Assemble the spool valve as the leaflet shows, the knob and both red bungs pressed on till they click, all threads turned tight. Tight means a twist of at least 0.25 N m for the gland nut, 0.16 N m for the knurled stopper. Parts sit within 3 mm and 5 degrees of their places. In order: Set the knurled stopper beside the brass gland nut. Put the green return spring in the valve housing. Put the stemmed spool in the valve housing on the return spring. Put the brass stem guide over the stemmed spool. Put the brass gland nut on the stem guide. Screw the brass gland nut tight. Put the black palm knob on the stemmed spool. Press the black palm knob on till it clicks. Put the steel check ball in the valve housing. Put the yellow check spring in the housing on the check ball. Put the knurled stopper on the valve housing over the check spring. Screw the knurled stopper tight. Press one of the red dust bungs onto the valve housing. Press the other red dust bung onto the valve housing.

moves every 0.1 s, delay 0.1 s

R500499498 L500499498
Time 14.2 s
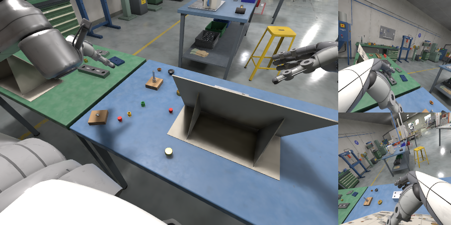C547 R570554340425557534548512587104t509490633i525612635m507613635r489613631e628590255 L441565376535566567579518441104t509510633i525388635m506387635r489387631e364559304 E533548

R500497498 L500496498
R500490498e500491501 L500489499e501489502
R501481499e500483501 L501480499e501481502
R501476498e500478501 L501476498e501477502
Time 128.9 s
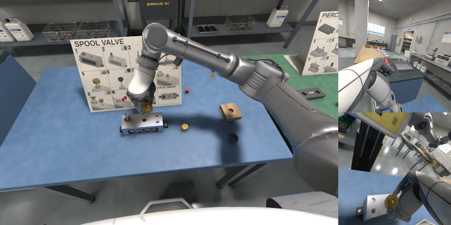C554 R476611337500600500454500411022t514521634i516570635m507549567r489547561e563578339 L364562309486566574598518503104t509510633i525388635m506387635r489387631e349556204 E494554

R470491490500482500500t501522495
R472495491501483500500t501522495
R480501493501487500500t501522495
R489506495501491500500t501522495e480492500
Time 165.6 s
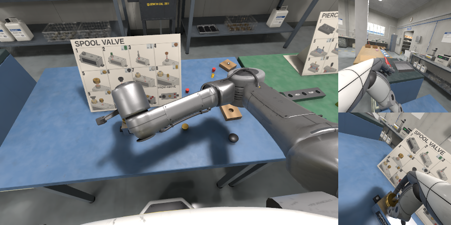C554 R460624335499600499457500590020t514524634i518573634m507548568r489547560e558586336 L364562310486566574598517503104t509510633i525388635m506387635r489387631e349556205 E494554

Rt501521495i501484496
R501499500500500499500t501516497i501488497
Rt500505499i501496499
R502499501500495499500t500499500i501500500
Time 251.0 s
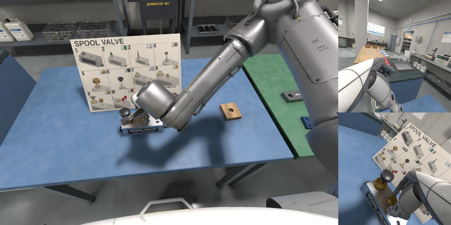C554 R475624336502600500435501576019t514525635i517571635m507548568r489546560e568533343 L364562309486566574598518503104t509510633i525388635m506387635r489387631e349556205 E494554

R502498499499468502500m500498508r500499507
Rm499500507r500499506
Rt500501500m499500505r500499505
R501499499500500501500r500499504
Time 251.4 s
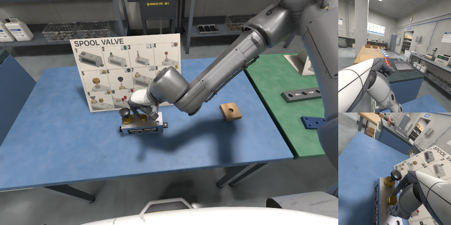C554 R475624336501600500411500545017t515527635i517573635m507547577r489545568e573530342 L364562309486566574598517503104t509510633i525388635m506387635r489387631e349556205 E494554

Rm500500502
hold
Rt501503500i500498500m500500502
Rt501506500i500495500
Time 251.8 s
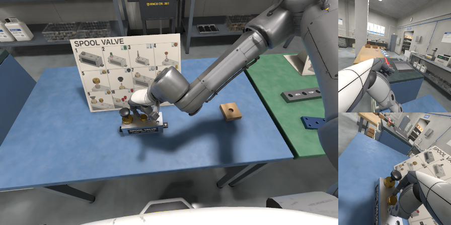C554 R475624336500600500411500545016t515527634i517573635m507547579r489544571e574530342 L364562309486566574598518503104t509510633i525388635m506387635r489387631e349556205 E494554

R501500499500501500500t501503500
Rt500501500i500495500
Rt501503499i500499499
Rt501510498i501493498m500500499r500500499
R501499499500501500500t502516496i502488496m500500497r500500497
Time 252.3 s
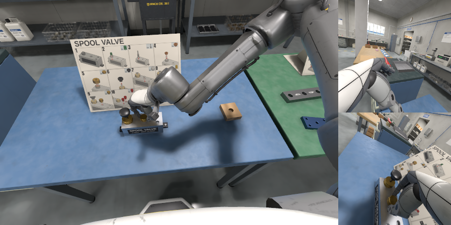C554 R475624336500600500411500546013t515528635i517569635m507547580r489544571e574530342 L364562309486566574598518503104t509510633i525388635m506387635r489387631e349556205 E494554

Rt502519495i502485496
R500499499500504500500t502518495m500500496r500500497
R500499500500522500500t502518495m500500497r500500497e490509503
R501499500500542500500t502518495m500500497r500500497e477516505
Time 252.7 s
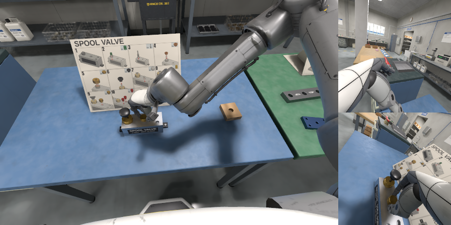C554 R475624336500600500415500553011t515530634i517568635m507547576r489544567e573531342 L364562309486566574598518503104t509510633i525388635m506387635r489387631e348556205 E494554

R501499500500552500500t502518495m500500497r500500497e465517506
R501499500501554500500t502518495m500500497r500501497e454515504
R501499500501555499500t502518495m500500497r500501497e450514502
R501499500501555499500t502518495m500500497r500501497e450515499
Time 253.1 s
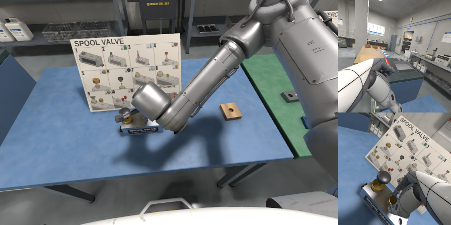C554 R476624337499600499476501597011t515529634i517568635m507547573r489545563e560537344 L364562310486566574598518503104t509510633i525388635m506387635r489387631e349556205 E494554

R502500499501555499500t502518495m500500497
R502499499501551498500t502518495m500501497r500501498e459510495
R502499499501531498500t502518495
R501499499501511499500t502518495m500501498r500501499
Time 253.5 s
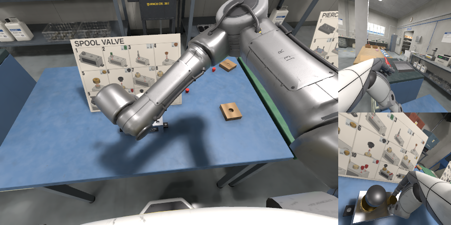C554 R477625336499600500551500586012t515529634i517568635m507548569r489546560e541544343 L364562310486566574598517503104t509510633i525388635m506387635r489387631e349556205 E494554

Rt502518495m500501499
Rt502518495
Rt501514497i501489497
Rt500505499i500496499
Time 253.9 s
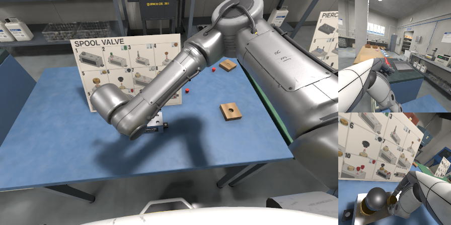C554 R476625336500600500553500585012t515529634i517568635m507549568r489546560e540544343 L364562310486566574598518503104t509510633i525388635m506387635r489387631e349556205 E494554

R501499500500496500500t500499500i500501500
R501499500500477500500m500499500e512489502
R500500500500457500500i500501500
R501499499500448500500t500500499i500501500e536485503
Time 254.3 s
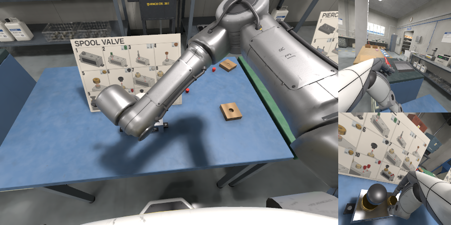C554 R476624337501600500522500598015t515527635i517569635m507548568r489546560e546540343 L364562310486566574598517503104t509510633i525388635m506387635r489387631e349556205 E494554

R501499498500446501500t500498500i500503500e543485502
R501499498500445501500
R501499498499445501500t500498500e548488497
R501499498499445501500t500499500i500501500m500500502r500499501
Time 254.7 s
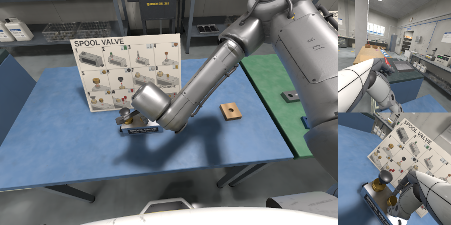C554 R475624336502600501443500582018t514525635i517572635m507548568r489546560e564533343 L364562309486566574598518503104t509510633i525388635m506387635r489387631e348556205 E494554

R501498498499448502500t501502500i500501500m500499506r500498505e535484494
R501498499499468502500m500500508r500499506
R501498499499489502500i499501500r500499506
R501499499499498501500m500500502r500499506
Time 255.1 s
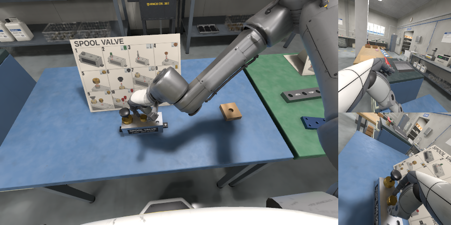C554 R475624336500600501411500545017t515526635i517573636m507547575r489545566e572529342 L364562309486566574598517503104t509510633i525388635m506387635r489387631e349556205 E494554

Rm500500502
Rm500500502
Rt500503500i500498500m500500505r500500502
R501500499t501506500i500495500
